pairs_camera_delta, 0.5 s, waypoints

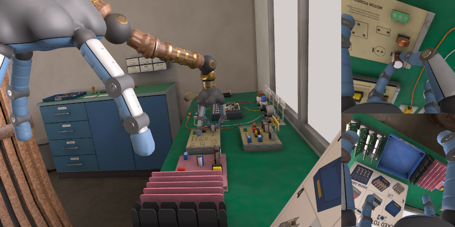R -125 27 317, 13 96 25, 48 -28 83, 195, tips 0 -110 179, 109 0 179, 0 109 179, -109 0 179. L 198 53 1172, 13 96 26, -76 -7 65, 17, tips 0 18 177, 116 0 177, 1 -18 177, -116 0 177. Base. Camera 428, -13 -96 -25

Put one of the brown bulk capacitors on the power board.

R: position x=+2 y=+0 z=+0 rotation rx=-0.1 ry=+0.0 rz=+0.1 | L: position x=+0 y=+11 z=+2 rotation rx=+0.0 ry=+0.5 rz=+0.5 grip=-14 thumb thumb_x=+0 thumb_y=-22 thumb_z=-14 index index_x=+0 index_y=+0 index_z=+0 middle middle_x=+0 middle_y=+32 middle_z=-22 ring ring_x=+0 ring_y=+0 ring_z=+0 | base forward=+0 left=+0 turn_left=+0.0
